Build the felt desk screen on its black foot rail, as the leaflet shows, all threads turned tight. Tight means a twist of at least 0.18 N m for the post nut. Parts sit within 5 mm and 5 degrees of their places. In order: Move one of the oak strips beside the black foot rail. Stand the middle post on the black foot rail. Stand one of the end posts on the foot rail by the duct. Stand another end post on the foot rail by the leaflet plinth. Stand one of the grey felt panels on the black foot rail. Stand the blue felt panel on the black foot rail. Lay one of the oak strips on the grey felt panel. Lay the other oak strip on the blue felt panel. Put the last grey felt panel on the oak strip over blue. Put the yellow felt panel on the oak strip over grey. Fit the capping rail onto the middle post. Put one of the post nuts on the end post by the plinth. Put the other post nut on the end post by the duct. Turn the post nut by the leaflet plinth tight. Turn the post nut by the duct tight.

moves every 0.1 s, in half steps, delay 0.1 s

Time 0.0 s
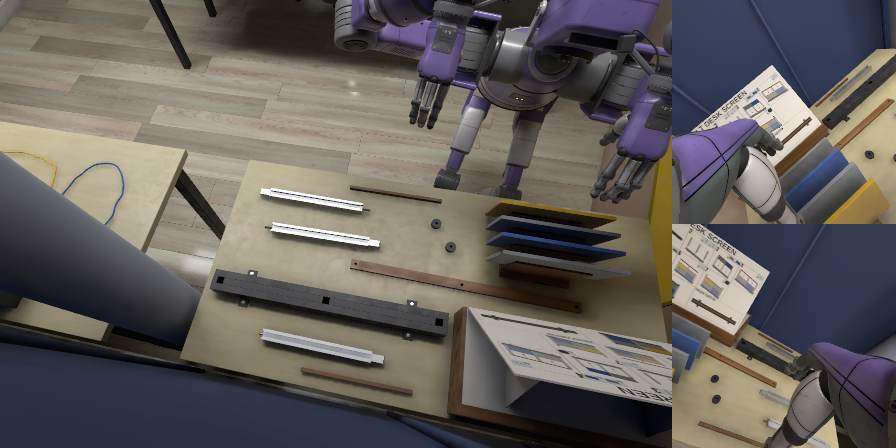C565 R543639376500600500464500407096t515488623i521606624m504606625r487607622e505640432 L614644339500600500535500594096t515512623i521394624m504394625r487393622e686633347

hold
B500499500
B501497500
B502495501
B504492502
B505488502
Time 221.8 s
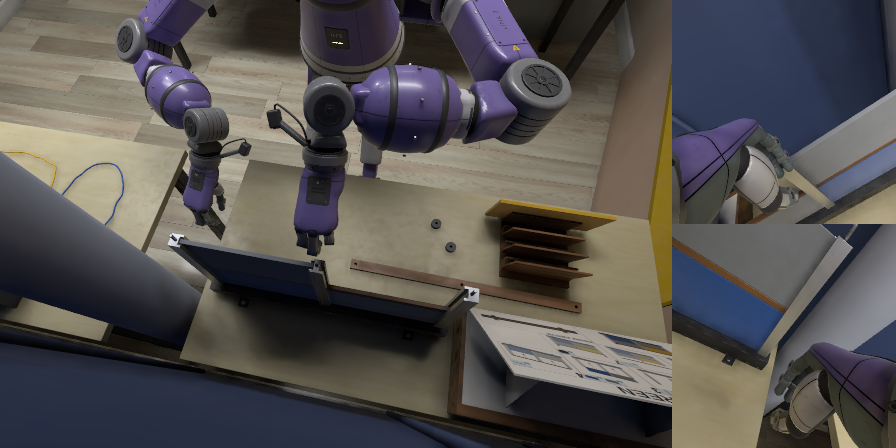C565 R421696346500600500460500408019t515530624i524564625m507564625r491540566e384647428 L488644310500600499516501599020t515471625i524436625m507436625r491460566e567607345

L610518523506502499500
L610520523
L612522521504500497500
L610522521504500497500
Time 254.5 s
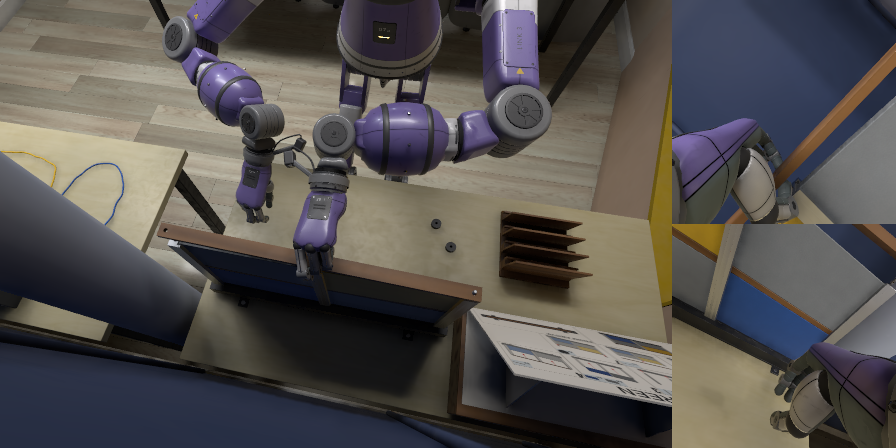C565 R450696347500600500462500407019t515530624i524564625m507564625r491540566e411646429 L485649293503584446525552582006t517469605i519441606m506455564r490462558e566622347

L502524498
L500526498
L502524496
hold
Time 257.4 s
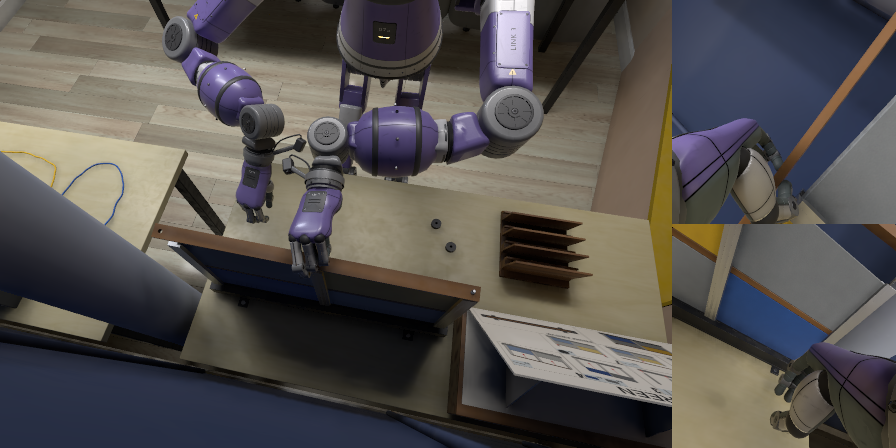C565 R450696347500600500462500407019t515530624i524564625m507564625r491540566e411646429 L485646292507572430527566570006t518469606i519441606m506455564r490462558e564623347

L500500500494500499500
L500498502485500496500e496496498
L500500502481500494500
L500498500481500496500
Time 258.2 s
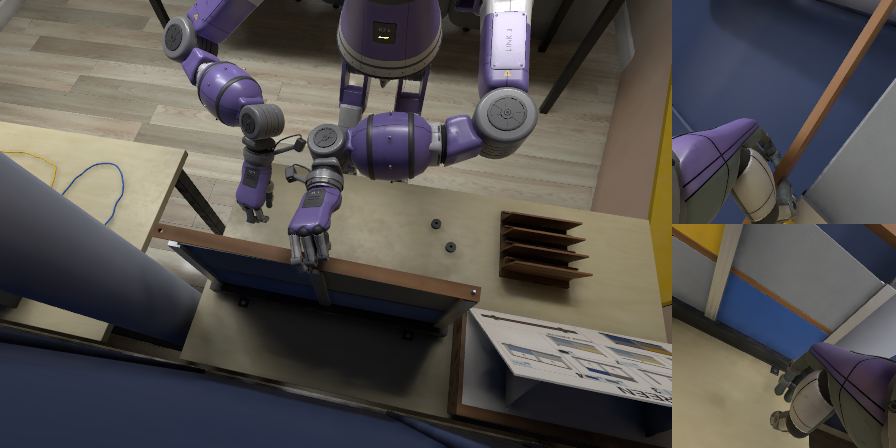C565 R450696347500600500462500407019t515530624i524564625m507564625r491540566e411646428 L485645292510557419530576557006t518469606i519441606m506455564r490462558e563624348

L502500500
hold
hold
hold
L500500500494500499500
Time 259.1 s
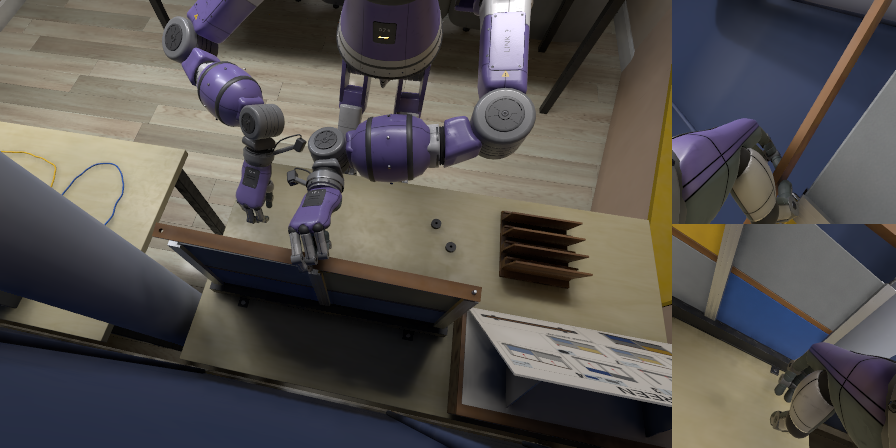C565 R450696347500600500462500407019t515530624i524564625m507564625r491540566e411646428 L485645292511552415531579552006t518469606i519441606m506455564r490462558e562625348

L500500502485500496500
L500500500486500498500
L500500500490500497500
L500500500494500499500e496496498
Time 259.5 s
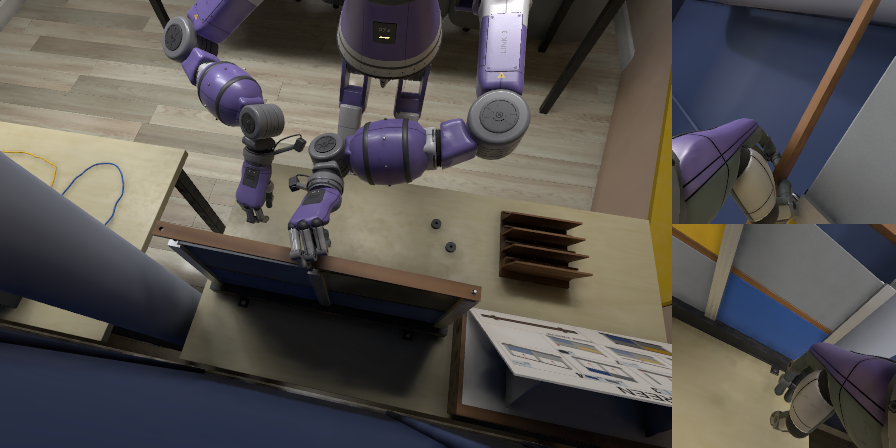C565 R450696347500600500462500407019t515530624i524564625m507564625r491540566e411646429 L485644292512542410533584544006t518469606i519441606m506455564r490462558e561626348

L500502498
hold
hold
hold
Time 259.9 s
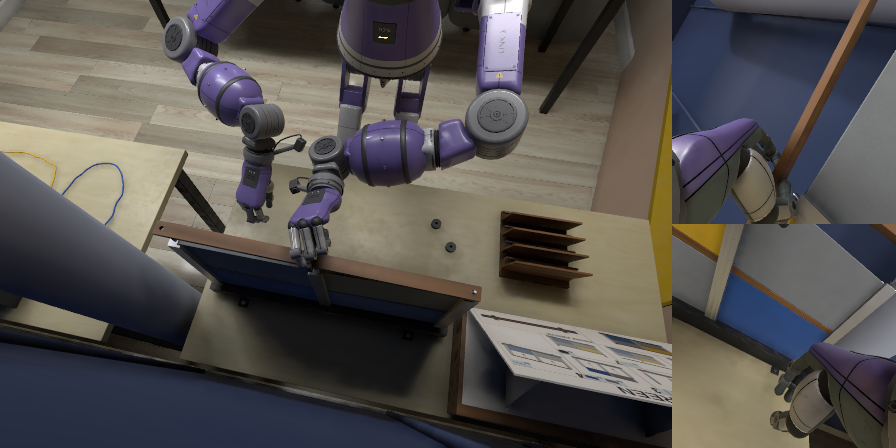C565 R450696347500600500462500407019t515530624i524564625m507564625r491540566e411647428 L485644292512540409534584541006t517469606i519441606m506455564r490462558e561625348

hold
hold
hold
hold
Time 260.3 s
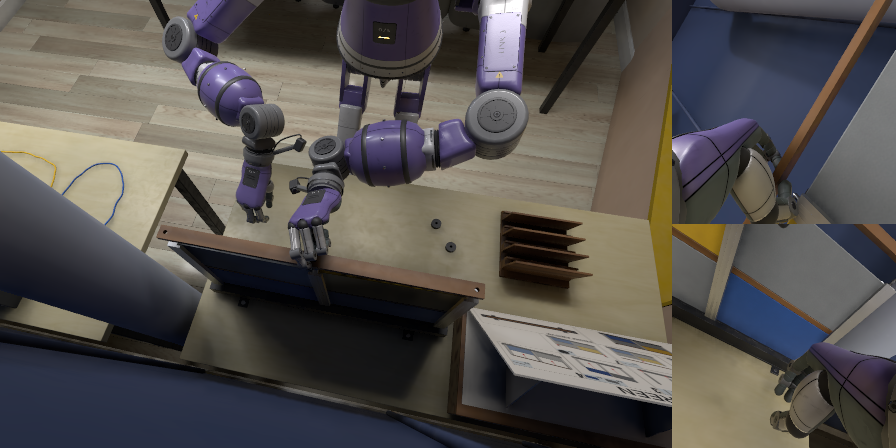C565 R450696347500600500462500407019t515530624i524564625m507564625r491540566e411647428 L485644292512540409534584542006t517469606i519441606m506455564r490462558e561625348

hold
hold
hold
hold
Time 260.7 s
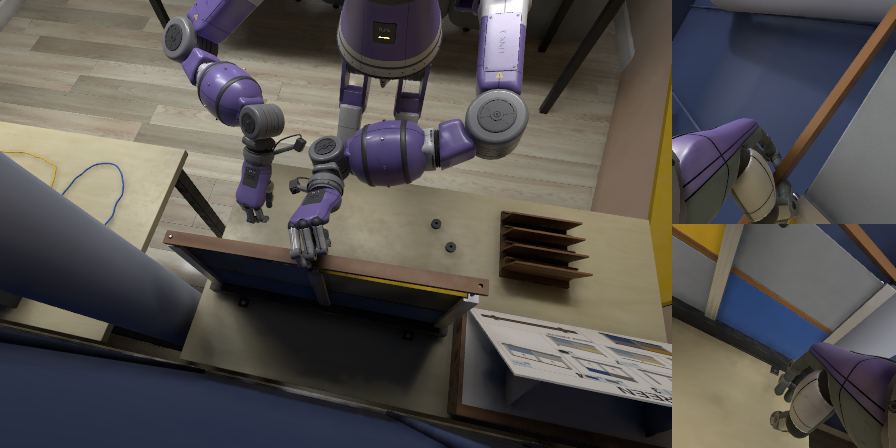C565 R450696347500600500462500407019t515530624i524564625m507564625r491540566e411647428 L485644292512540409534584542006t517469606i519441606m506455564r490462558e561625348

L500500498498500502500
L502500498499500506500
L502502498499500508500
L502502498497500508500
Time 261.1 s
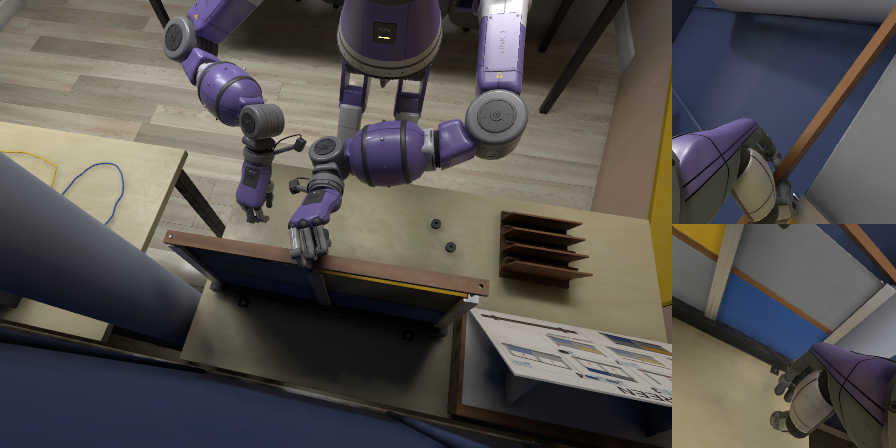C565 R450696347500600500462500407019t515530624i524564625m507564625r491540566e411647428 L485644292512540409532585541006t517469606i519441606m506455564r490462558e561626348

L500506498499500506500
L500508498499500506500
L500512498
L500516496
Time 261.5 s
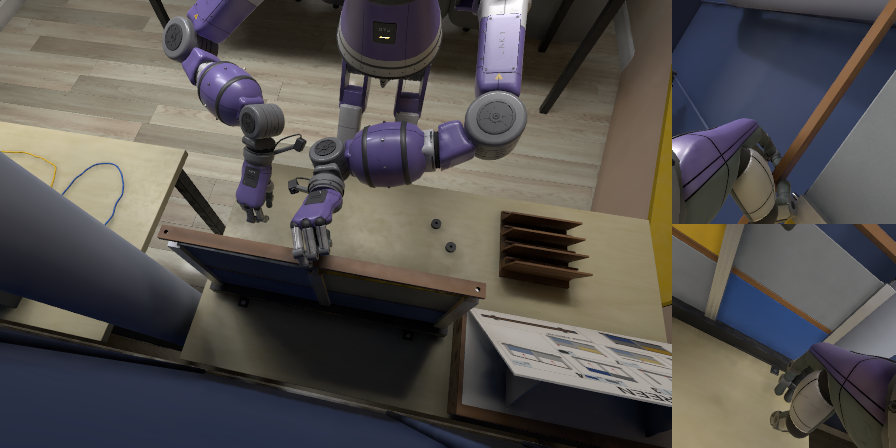C565 R450696347500600500462500407019t515530624i524564625m507564625r491540566e411647428 L485644292509539409528587540005t517468605i519441606m506455564r490462558e561627349

L500522496
L499526494
L501532492
L501534490
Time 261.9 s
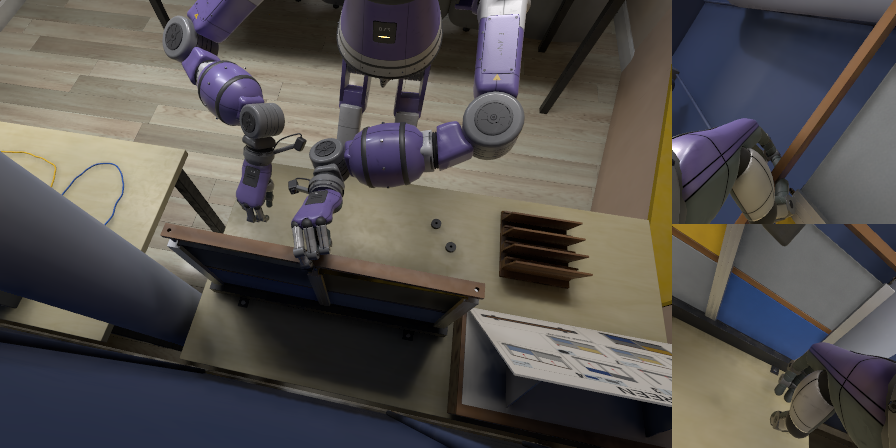C565 R450696347500600500462500407019t515530624i524564625m507564625r491540566e411647429 L485646293509539408527587540003t515466604i518440606m506455564r490462558e561628349

L501532488
hold
hold
hold
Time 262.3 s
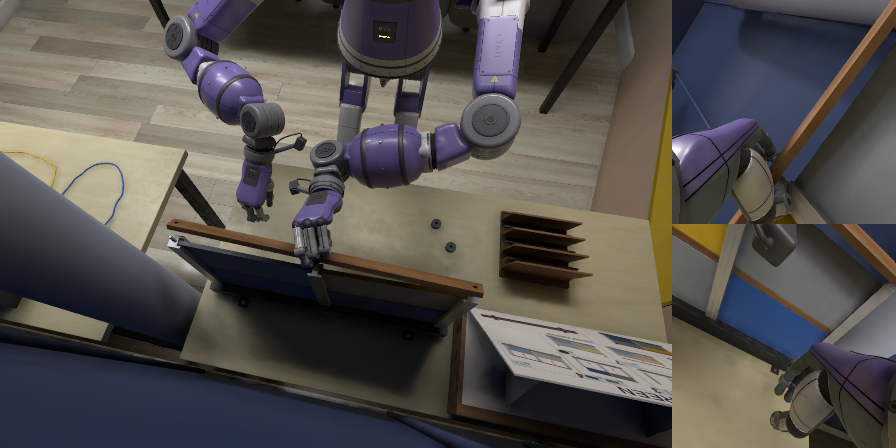C565 R450696348500600500462500407019t515530624i524564625m507564625r491540566e411647429 L485649294509539409527587540001t515464601i519441606m506455563r490462558e560630350

hold
hold
hold
hold
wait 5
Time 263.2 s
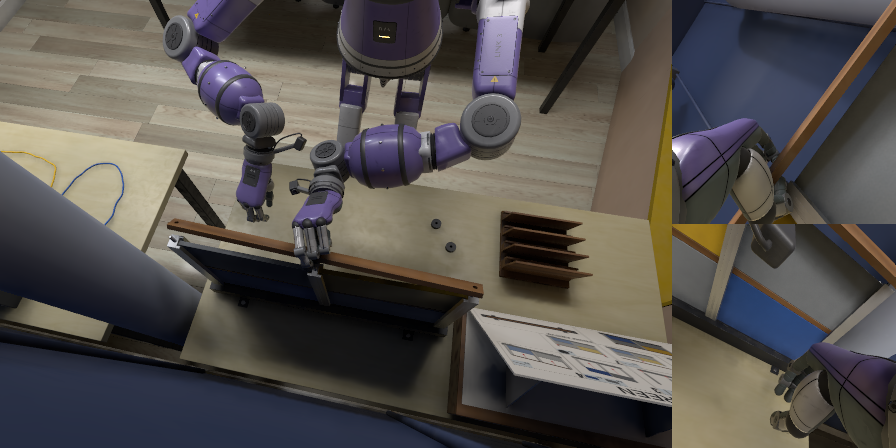C565 R450695347500600500462500407019t515530624i524564625m507564625r491540566e411647428 L485649294509539408527587540001t515464601i519441606m506455563r490462558e560630350

hold
hold
hold
hold
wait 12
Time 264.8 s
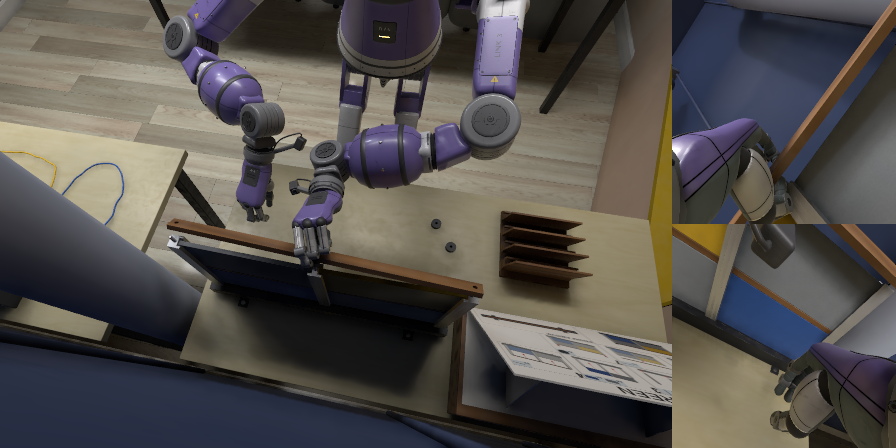C565 R450695347500600500462500407019t515530624i524564625m507564625r491540566e411647428 L485649294509539408527587540001t515464601i519441606m506455563r490462558e560630350

hold
hold
hold
hold
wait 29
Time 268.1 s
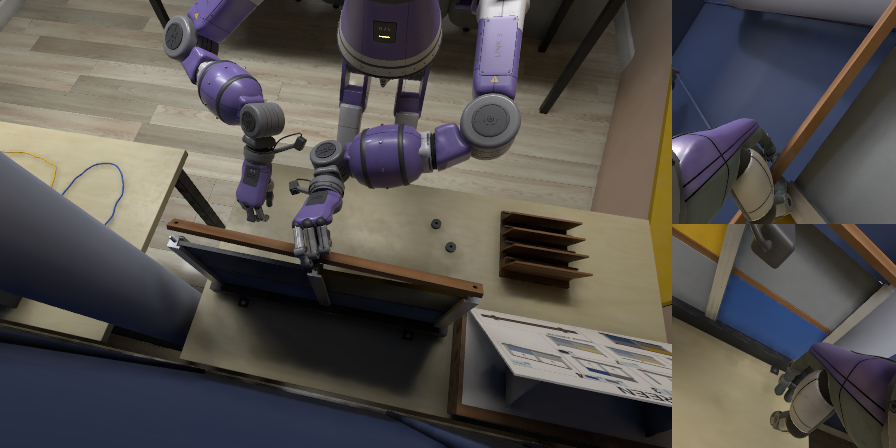C565 R450695347500600500462500407019t515530624i524564625m507564625r491540566e411647428 L485649294509539408527587540001t515464601i519441606m506455563r490462558e560630350

hold
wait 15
L502504482
L502492482e500486496
L502484482
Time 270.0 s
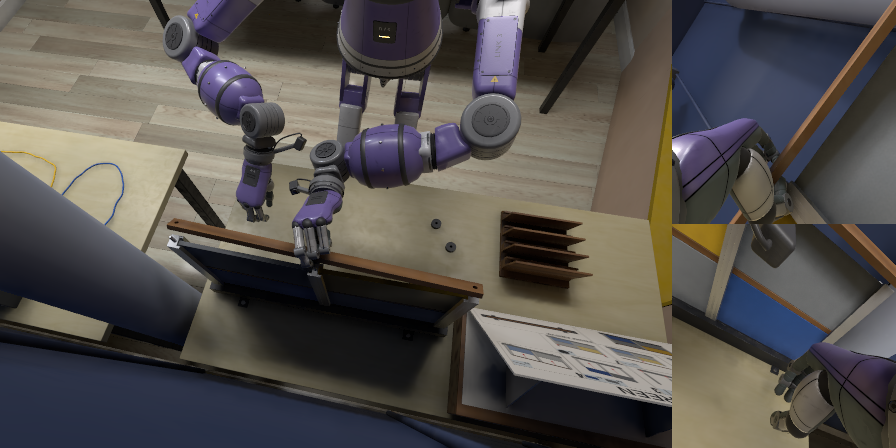C565 R450696347500600500462500407019t515530624i524564625m507564625r491540566e411647428 L485648294509540409527587540002t515465601i519441606m506455563r490462558e560630350

L502482484
L503492488
L501498490
hold
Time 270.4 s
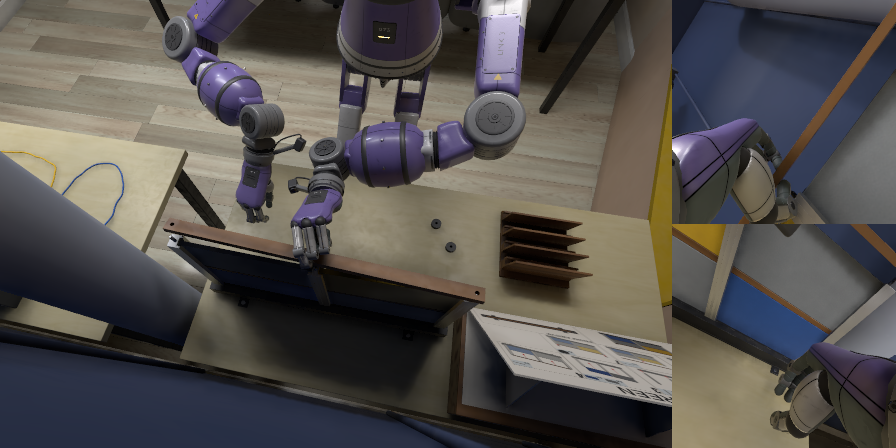C565 R450696347500600500462500407019t515530624i524564625m507564625r491540566e411646428 L485645293509540409527587541005t517469605i519441606m506455564r490462558e561627349

hold
hold
L501504494504498498500
L501504492510498497500
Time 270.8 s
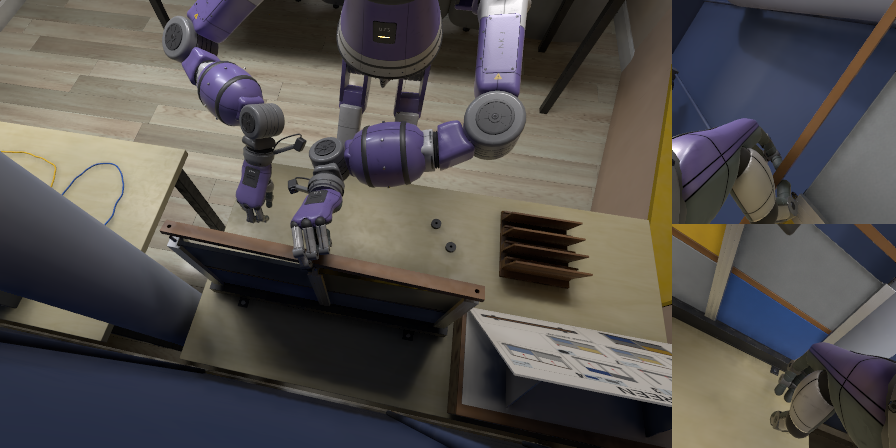C565 R450696347500600500462500407019t515530624i524564625m507564625r491540566e411646429 L485645292509539409527587540006t517469605i519441606m506455564r490462558e561627349

L499504490514498496500
L499502490516496496500
L499502492516496496500
L499502492514498496500
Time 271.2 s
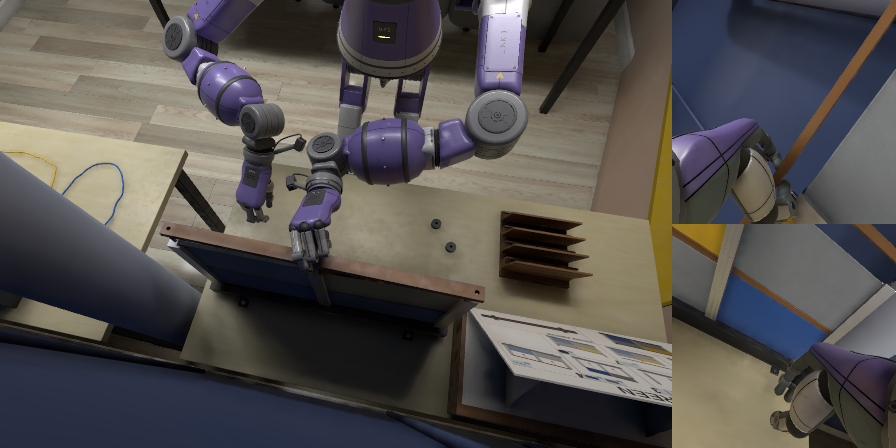C565 R450696347500600500462500407019t515530624i524564625m507564625r491540566e411646429 L485645292512548413529582549006t517469605i519441606m506455564r490462558e561626349

L499504494514498496500
L500504496512498497500
L500502496
hold
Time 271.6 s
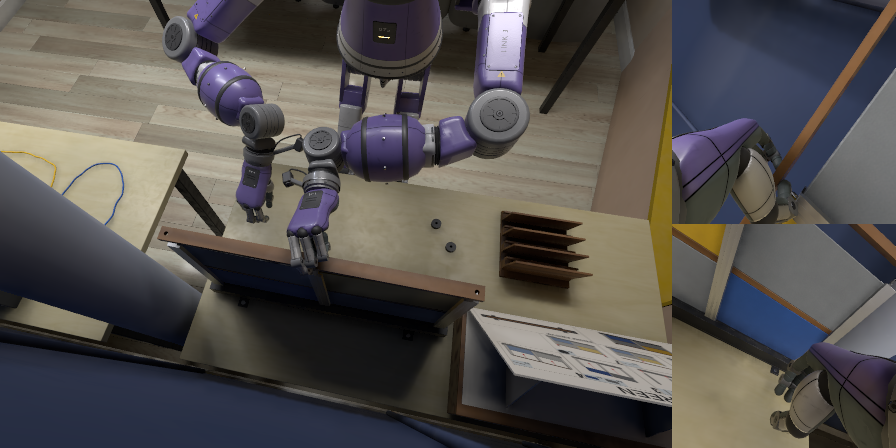C565 R450696347500600500462500407019t515530624i524564625m507564625r491540566e411646429 L485646291515556418530576557006t517469605i519441606m506455564r490462558e560625348

hold
hold
L500500498496500498500e498494498
L500500500494500499500
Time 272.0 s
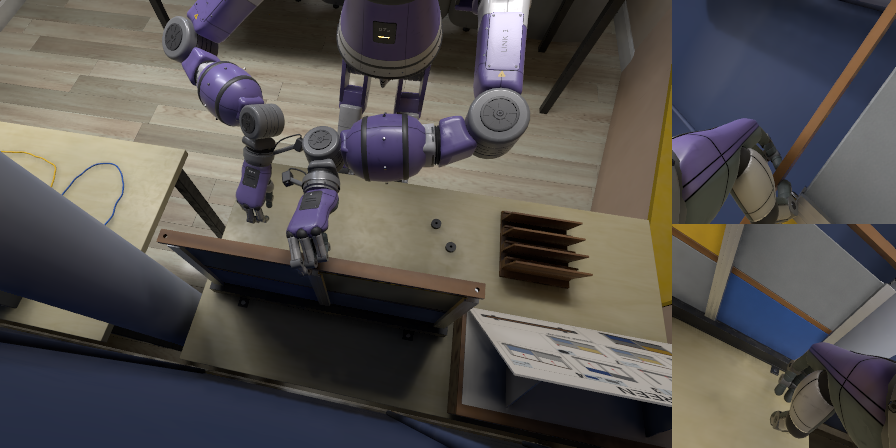C565 R450696347500600500462500407019t515530624i524564625m507564625r491540566e411646429 L485646291515556419530576558006t517469605i519441606m506455564r490462558e560625348

L500500500492500499500
L500498500492500501500
hold
L500500500498500500500
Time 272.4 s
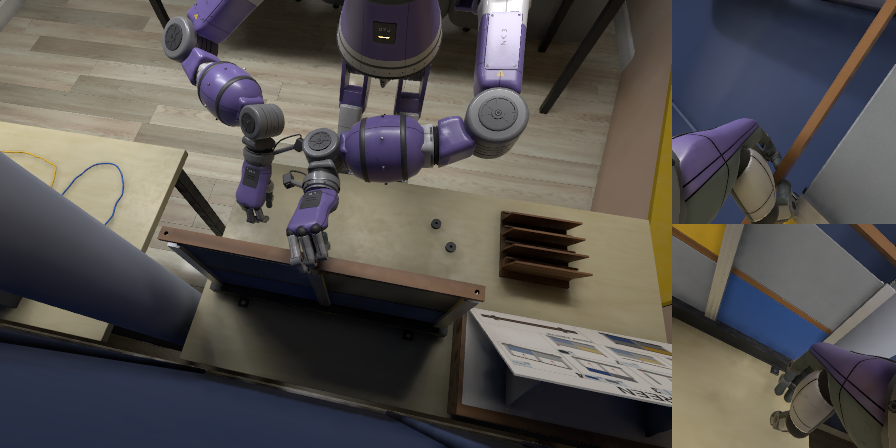C565 R450696347500600500462500407019t515530624i524564625m507564625r491540566e411646429 L485645291515552416530578554006t518469606i519441606m506455564r490462558e560625348

hold
hold
hold
L502500500498500498500
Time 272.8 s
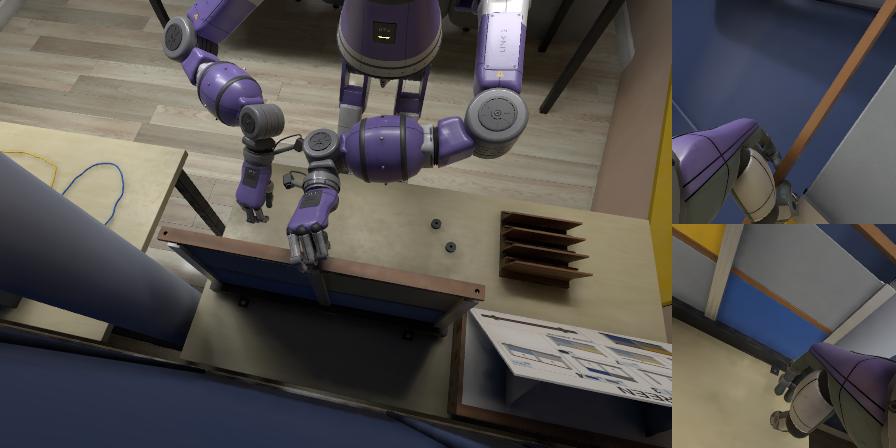C565 R450696347500600500462500407019t515530624i524564625m507564625r491540566e411646428 L485645291515551416530579554006t518469606i519441606m506455564r490462558e560625348

L502500502496498498500
hold
hold
hold
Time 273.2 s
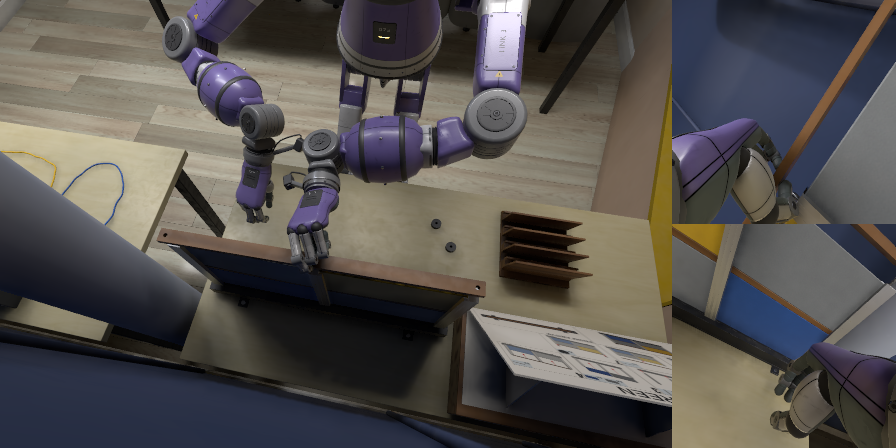C565 R450696347500600500462500407019t515530624i524564625m507564625r491540566e411646429 L486645291516550415530580552006t518469606i519441606m506455564r490462558e560625348

L498500500500502498500
L498498502502504496500
hold
L500500500500500500500
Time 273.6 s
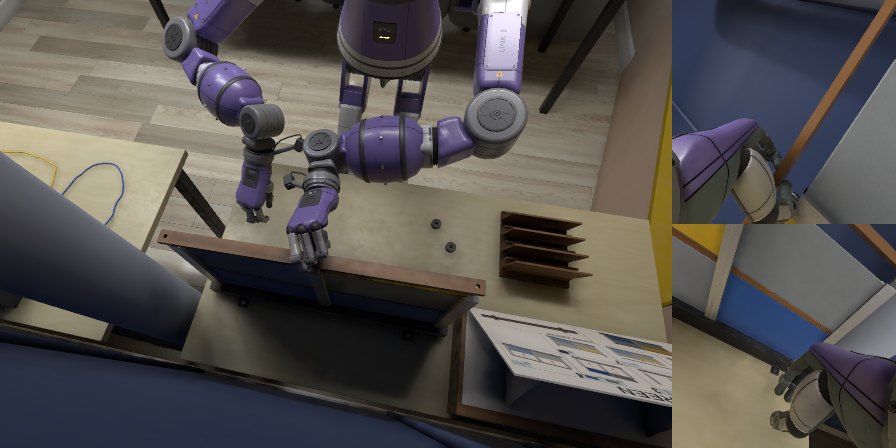C565 R450696347500600500462500407019t515530624i524564625m507564625r491540566e411646429 L485645292516550415532579552006t518469606i519441606m506455564r490462558e560625348

hold
hold
hold
hold
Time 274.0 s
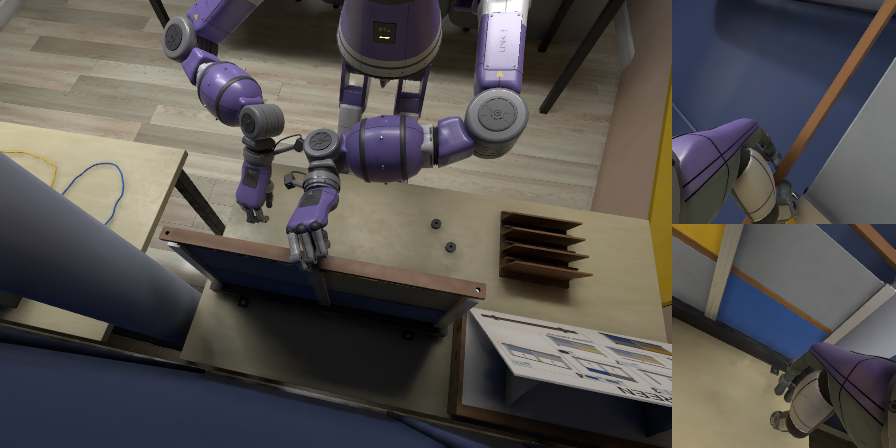C565 R450696347500600500462500407019t515530624i524564625m507564625r491540566e411646429 L485645292516550415532579552006t518469606i519441606m506455564r490462558e560625348

hold
hold
L500504500
L500508500
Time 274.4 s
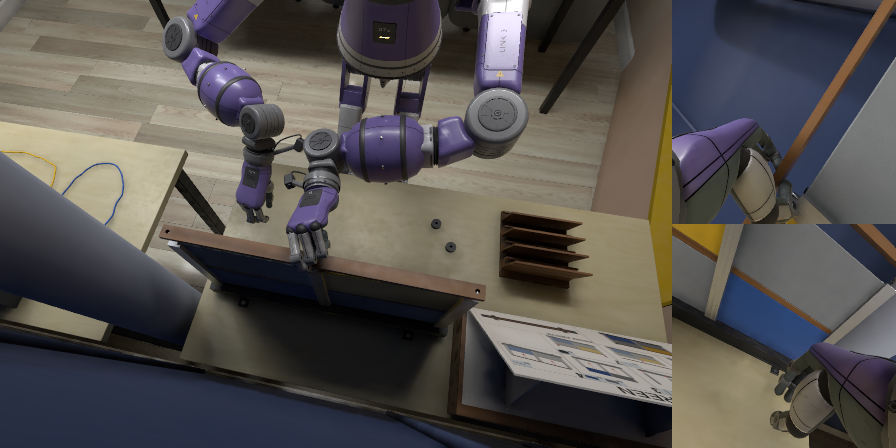C565 R450696347500600500462500407019t515530624i524564625m507564625r491540566e411646429 L485645292516550415532579552006t518469606i519441606m506455564r490462558e560625348

L500512500
L500516500
L500520498
L502524498
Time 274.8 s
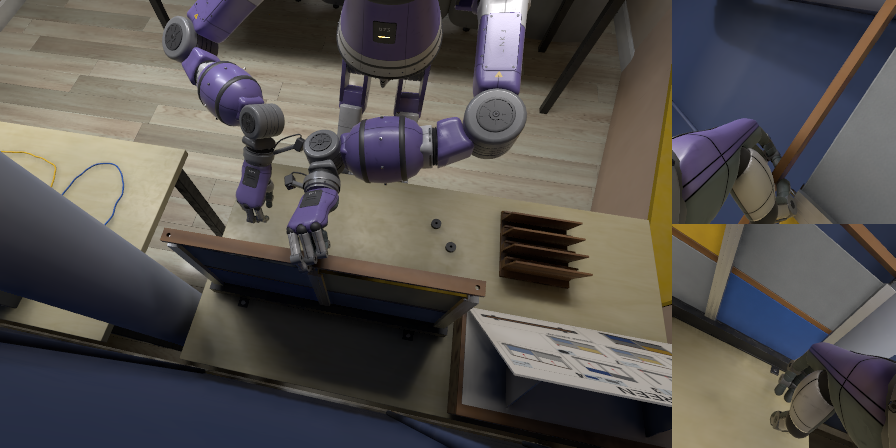C565 R450696347500600500462500407019t515530624i524564625m507564625r491540566e411646429 L485646292516550415532579552004t516467605i519441606m506455564r490462558e560626348

L502528496
L501528492
L501524490
L503520488
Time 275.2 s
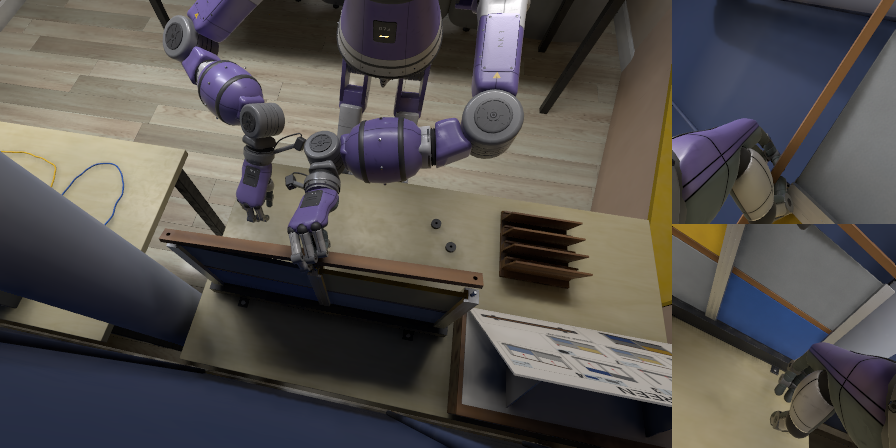C565 R450696347500600500462500407019t515530624i524564625m507564625r491540566e411646429 L485649293516550415532579552001t515464602i519441606m506455564r490462558e560627349

hold
hold
hold
L502512486
L502504486e500492496
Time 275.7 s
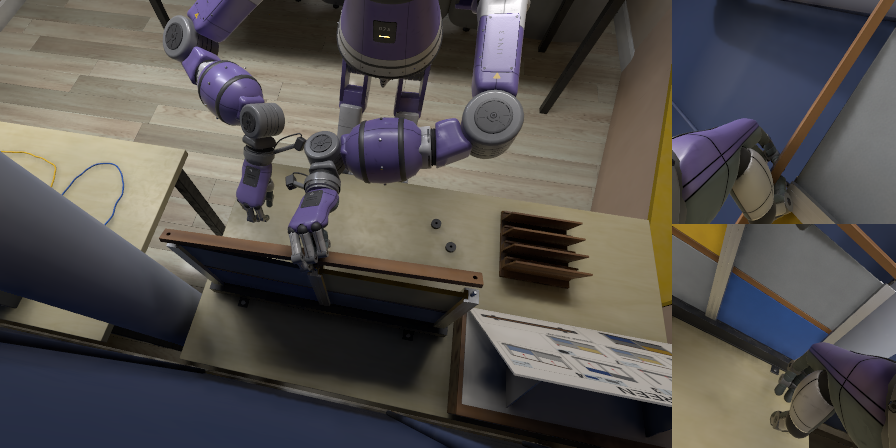C565 R450696347500600500462500407019t515530624i524564625m507564625r491540566e411646429 L485649293515550415532579552000t514463601i519441606m506455564r490462558e560627349

L503500488
L503496488t503504504
hold
hold
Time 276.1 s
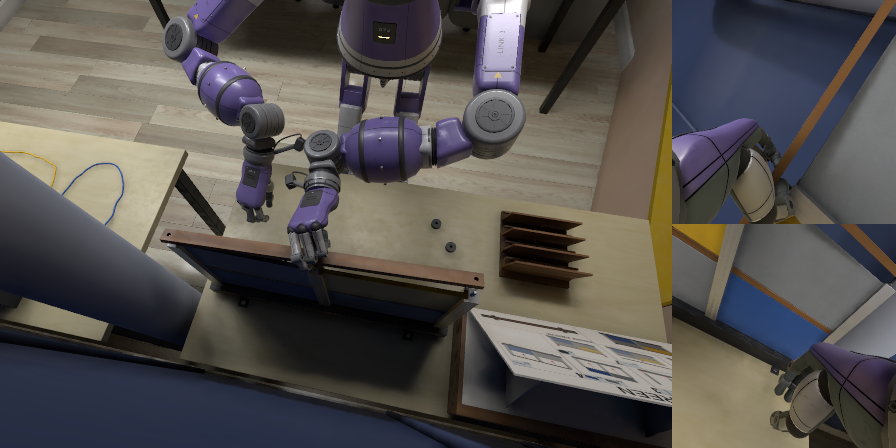C565 R450696347500600500462500407019t515530624i524564625m507564625r491540566e411647428 L485647293516550415532579553004t516467603i519441606m506455564r490462558e560626348

L501506492
hold
hold
hold
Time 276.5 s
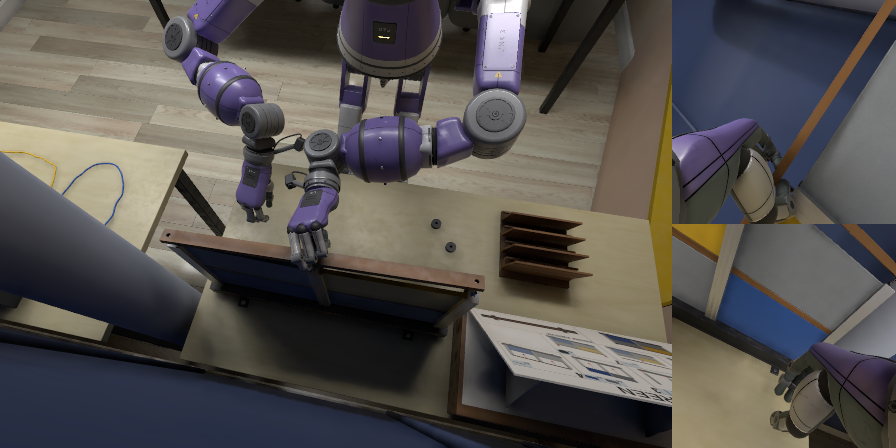C565 R450696347500600500462500407019t515530624i524564625m507564625r491540566e411647428 L485647293516550415532579552004t516468604i519441606m506455564r490462558e560626348

L501504490504500500500
L500502486510502499500
L500502486512502497500
L500502486514502496500
